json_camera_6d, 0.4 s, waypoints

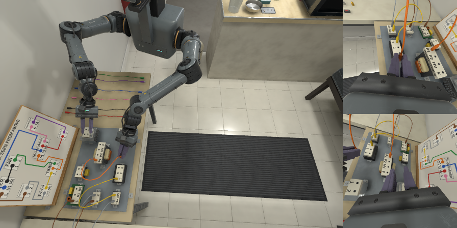R -416 81 821, -15 96 25, -91 -4 -41, 23. L -254 211 857, -33 92 23, -92 -36 14, 10. Base. Camera 986, -1 -44 -90
{"right": {"position": [-0.416, 0.081, 0.821], "rotation": [0.383, 0.285, -0.879, -0.912, -0.037, -0.409], "gripper": 0.023}, "left": {"position": [-0.254, 0.211, 0.857], "rotation": [-0.214, 0.168, -0.962, -0.921, -0.364, 0.141], "gripper": 0.010}, "base": [0.000, 0.000, 0.000]}

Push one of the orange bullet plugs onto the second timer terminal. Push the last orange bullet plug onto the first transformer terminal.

{"right": {"position": [-0.417, 0.078, 0.820], "rotation": [0.403, 0.312, -0.861, -0.895, -0.060, -0.441], "gripper": 0.023}, "left": {"position": [-0.258, 0.231, 0.867], "rotation": [-0.233, 0.121, -0.965, -0.921, -0.347, 0.178], "gripper": 0.000}, "base": [0.000, 0.000, 0.000]}
